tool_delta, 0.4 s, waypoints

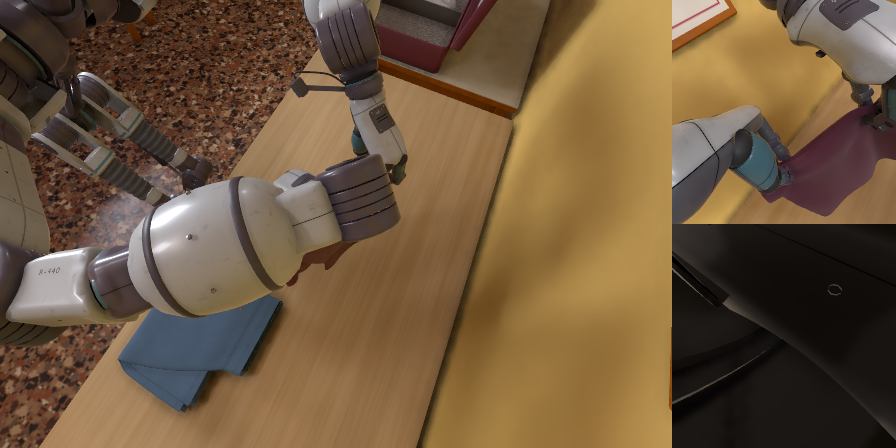R -33 570 245, 5 100 -7, -60 9 79, 4, tips 25 38 155, 30 63 155, 9 63 155. L 104 568 347, 6 100 -7, -61 9 79, 4, tips 19 -38 154, 30 -63 155, 3 -62 155. Base. Camera 1699, 5 91 40, 100 -5 0

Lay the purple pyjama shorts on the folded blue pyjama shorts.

R500500499500500500496t501543482i498473487m498487493 L500500499500500500496t507458483i499527487m504513493 B480444523
